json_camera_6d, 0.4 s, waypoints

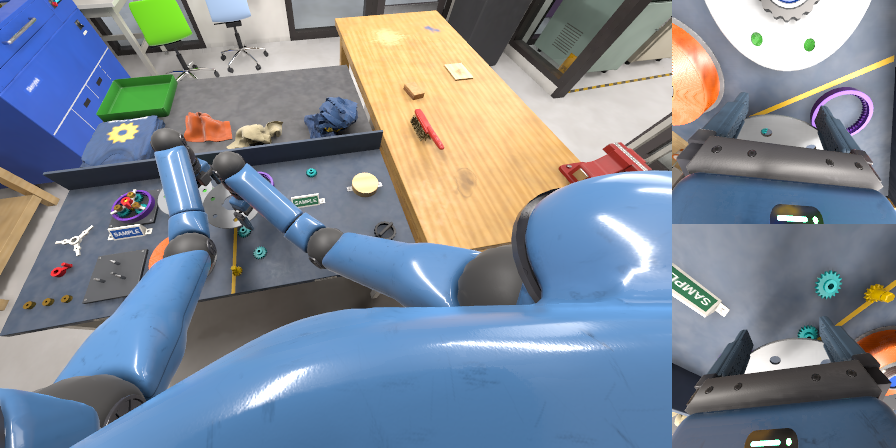R -262 -33 755, 2 49 87, -42 79 -44, 94. L -446 -110 793, -1 47 88, 42 -80 43, 94. Base. Camera 763, 0 -48 -88
{"right": {"position": [-0.262, -0.033, 0.755], "rotation": [0.906, 0.360, -0.222, -0.422, 0.793, -0.439], "gripper": 0.094}, "left": {"position": [-0.446, -0.110, 0.793], "rotation": [-0.906, -0.379, 0.187, 0.422, -0.798, 0.430], "gripper": 0.094}, "base": [0.000, 0.000, 0.000]}

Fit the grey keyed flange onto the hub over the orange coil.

{"right": {"position": [-0.268, -0.036, 0.753], "rotation": [0.909, 0.361, -0.208, -0.417, 0.797, -0.436], "gripper": 0.094}, "left": {"position": [-0.441, -0.107, 0.793], "rotation": [-0.905, -0.374, 0.202, 0.425, -0.793, 0.437], "gripper": 0.094}, "base": [-0.007, 0.013, 0.019]}
